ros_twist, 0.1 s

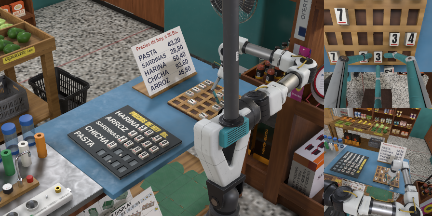R 432 -474 41, 0 0 -100, -46 -89 0, 42, tips 0 -27 200, 24 14 199, -23 13 200. Base. Camera -830 1106 1383, 60 -56 -57, -67 -74 1

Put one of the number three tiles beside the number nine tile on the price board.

twist: {linear: {x: 0.003, y: 0.001, z: -0.015}, angular: {x: 0.00, y: 0.00, z: 0.00}}
gripper: {position: 0.042}
thumb: {thumb_x: 0.000, thumb_y: 0.000, thumb_z: 0.000}
index: {index_x: 0.000, index_y: 0.000, index_z: 0.000}
middle: {middle_x: 0.000, middle_y: 0.000, middle_z: 0.000}
cmd_vel: {linear: {x: 0.000, y: 0.000}, angular: {z: 0.00}}
